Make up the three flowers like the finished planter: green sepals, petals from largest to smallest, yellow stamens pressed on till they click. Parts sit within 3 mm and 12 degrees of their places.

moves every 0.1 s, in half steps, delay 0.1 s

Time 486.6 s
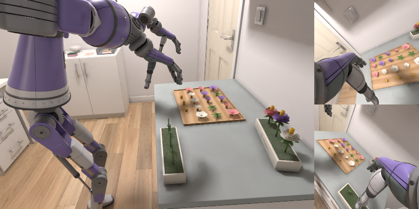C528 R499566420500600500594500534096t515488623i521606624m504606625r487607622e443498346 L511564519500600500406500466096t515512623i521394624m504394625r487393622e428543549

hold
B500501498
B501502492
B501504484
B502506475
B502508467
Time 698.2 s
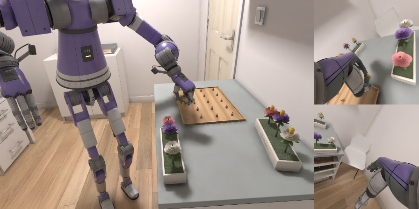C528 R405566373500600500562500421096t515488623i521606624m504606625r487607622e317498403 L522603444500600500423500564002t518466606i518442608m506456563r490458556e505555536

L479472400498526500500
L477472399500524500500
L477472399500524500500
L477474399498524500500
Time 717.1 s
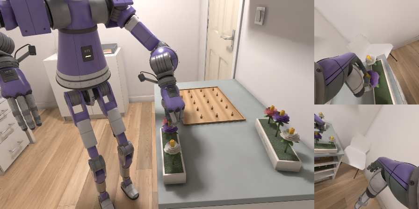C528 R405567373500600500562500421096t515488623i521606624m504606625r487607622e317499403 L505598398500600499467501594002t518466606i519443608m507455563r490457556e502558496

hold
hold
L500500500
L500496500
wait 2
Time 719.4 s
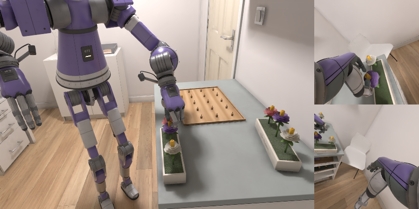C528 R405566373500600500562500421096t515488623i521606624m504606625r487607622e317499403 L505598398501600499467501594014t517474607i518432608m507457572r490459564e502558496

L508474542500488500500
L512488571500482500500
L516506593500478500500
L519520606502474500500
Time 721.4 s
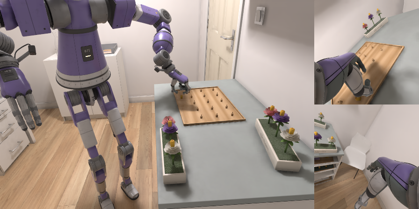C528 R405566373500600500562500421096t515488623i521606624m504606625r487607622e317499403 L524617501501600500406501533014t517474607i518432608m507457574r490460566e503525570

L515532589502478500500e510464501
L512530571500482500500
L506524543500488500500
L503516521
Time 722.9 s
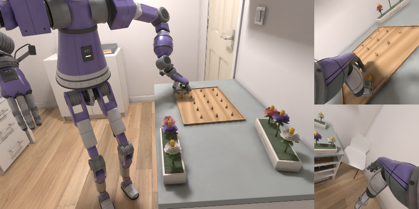C528 R405566373500600500562500421096t515488623i521606624m504606625r487607622e317499403 L528628519500600500402500518014t517474607i518432608m507457574r490460566e499524574

L500512500
hold
hold
Lt500498500i500503500
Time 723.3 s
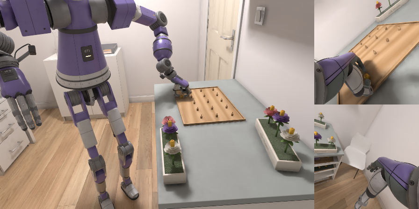C528 R405566373500600500562500421096t515488623i521606624m504606625r487607622e317499403 L528631519500600500402500518014t517474607i518432608m507457574r490460566e497528574

Lt500495500i500505500
hold
Li500505500
Li500505500
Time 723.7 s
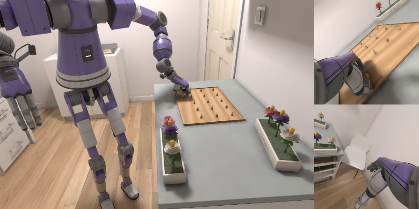C528 R405566373500600500562500421096t515488623i521606624m504606625r487607622e317499403 L528631519500600500402500518008t517469607i518437608m507457574r490460566e497528574

Lt500498500i500505500
Lt500498500i500505500
Li500501500
Lt501498498i501503498
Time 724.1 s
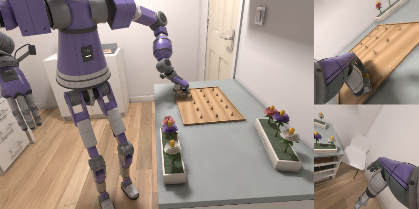C528 R405566373500600500562500421096t515488623i521606624m504606625r487607622e317499403 L528631519500600500402500518004t517468607i518442608m507457574r490460566e497528574

Lt501495496i501506496m500500497r500500497
L500498500t501492495i502509495
L499484496m500500497r500500497
L496468485500504500500t501492497i502509496m500500497r500500497
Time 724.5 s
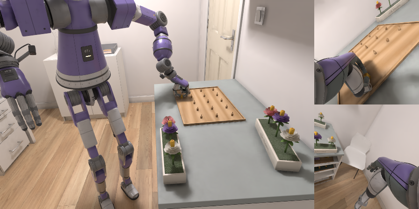C528 R405566373500600500562500421096t515488623i521606624m504606625r487607622e317499403 L528631519500600500402500518002t518466605i519442607m507457571r490460563e497528574

L490456456500514500500m500500497
L485452427500520500500m500500497r500500497
L480458406500526500500i501509495m500500497r500499497
L477466397500530500500
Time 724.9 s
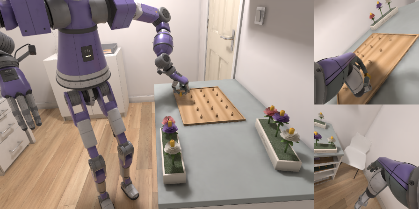C528 R405566373500600500562500421096t515488623i521606624m504606625r487607622e317499403 L525622508501600500404501528002t518466606i520442608m507456567r490460560e502523572

L476472393500530500500m500500497r500499498
L476472391500530502500
L476472391500530502500
L476472391500532500500m500499498r499499499
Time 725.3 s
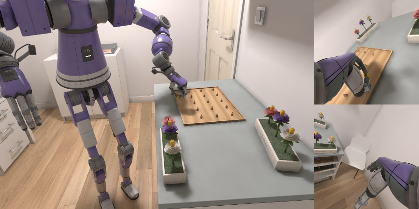C528 R405566373500600500562500421096t515488623i521606624m504606625r487607622e317499403 L520615485500600500413500549002t518466606i519442608m507456564r490459557e501534568

L476472393500532500500
L476470391500532500500
L476472391498530500500e511550427
L476472391498530500500
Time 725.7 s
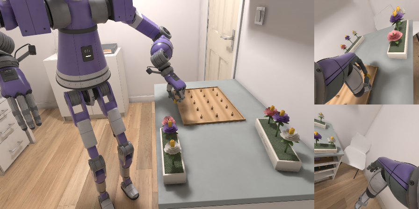C528 R405566373500600500562500421096t515488623i521606624m504606625r487607622e317499403 L514609463500600501426500567002t518466606i519442608m507455563r489458556e502547556

L476472391500530500500
L477472394500530500500
L476472391498532502500
L477474397500530502500
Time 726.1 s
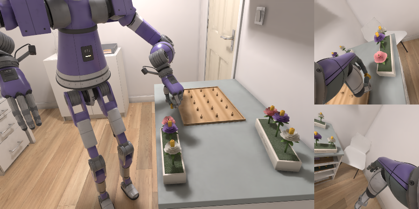C528 R405566373500600500562500421096t515488623i521606624m504606625r487607622e317499403 L510604442501600501441500581002t518466606i519442608m507455563r489458556e504556537

L479482410500524500500
L484492431498520500500
L490502456498512500500
L495506479498506500500
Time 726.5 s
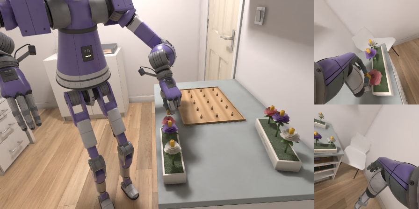C528 R405566373500600500562500421096t515488623i521606624m504606625r487607622e317499403 L505601423500600501457499590002t518466606i519442608m507455563r489458556e504559520

L499506494
hold
hold
hold
hold
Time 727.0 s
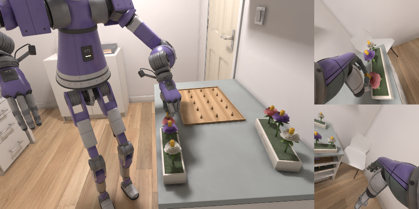C528 R405566373500600500562500421096t515488623i521606624m504606625r487607622e317499403 L505602421500600500460500591002t518466606i519442608m507455563r489458556e504560518

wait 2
L500502500
L500506498
L500510498
L500512498
L500512500
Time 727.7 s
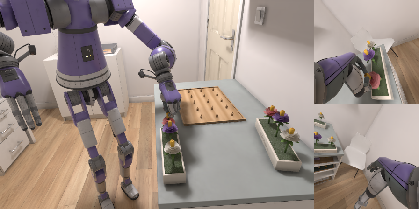C528 R405566373500600500562500421096t515488623i521606624m504606625r487607622e317499403 L505603420500600500459500591002t518466606i519442608m507455563r489458556e503560518

L500512500
L500512500
L500508500
hold
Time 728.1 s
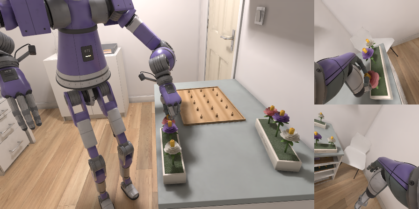C528 R405566373500600500562500421096t515488623i521606624m504606625r487607622e317499403 L505605420500600500459500591002t518466606i519442608m507455563r489458556e503561518

L500500500
hold
hold
Lt501493497i501510494r500499499
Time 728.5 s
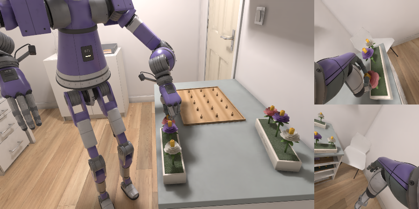C528 R405566373500600500562500421096t515488623i521606624m504606625r487607622e317499403 L505605420500600500459500591002t518466606i519442608m507455563r489458556e503561518

hold
hold
L500502500t502489495i503513492
L500504500t502486494i503515491
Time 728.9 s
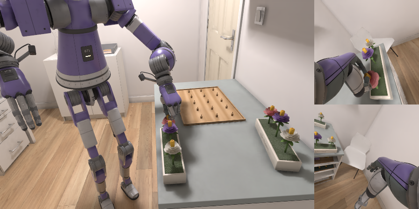C528 R405566373500600500562500421096t515488623i521606624m504606625r487607622e317499403 L505605420500600500459500591002t518466606i518442608m507455563r489457555e503561518

L500508500t502485493
L500510500i503515490
L500512502500500500500
L500516502i503516490
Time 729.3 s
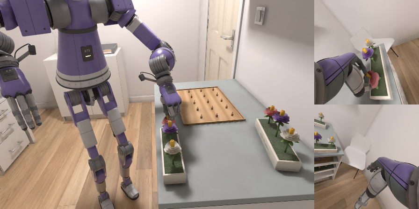C528 R405566373500600500562500421096t515488623i521606624m504606625r487607622e317499403 L505605420501600500459501591002t518466606i519443608m507455563r489457555e502561518

L500516500
L500518500
L502522500
L502502498500500500500t501485492i503515492
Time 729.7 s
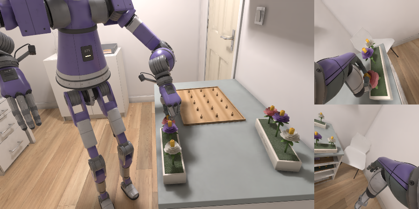C528 R405566373500600500562500421096t515488623i521606624m504606625r487607622e317499403 L505606420501600499460501591002t518466606i518443607m507455563r489457555e502561518

L500500500502500500500
hold
hold
hold
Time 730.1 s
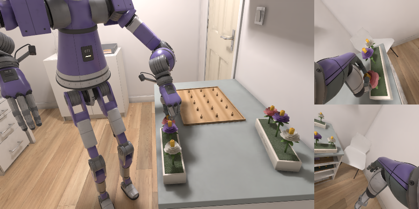C528 R405566373500600500562500421096t515488623i521606624m504606625r487607622e317499403 L505606420501600499460501591002t518467606i519443608m507455563r489457555e502561518

hold
L500500500
L500498500
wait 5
Lt502480487i504519486
L502500500t502484491i503516490
Lt501494497i501506497
Lt500501500i500499500
Lt500502500
Lt500502500i500498500
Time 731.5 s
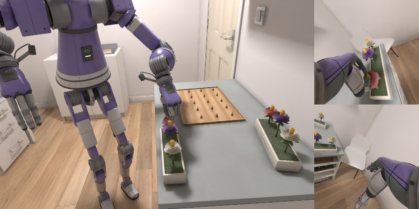C528 R405566373500600500562500421096t515488623i521606624m504606625r487607622e317499403 L505605420501600499460501591004t518467607i519442608m507455563r489457555e502561518

L500502500t500502500i500498500
Lt499506501i499493500m500500502r500501502
Lt499509500i499492499m500501506r500501505
Lt499505500
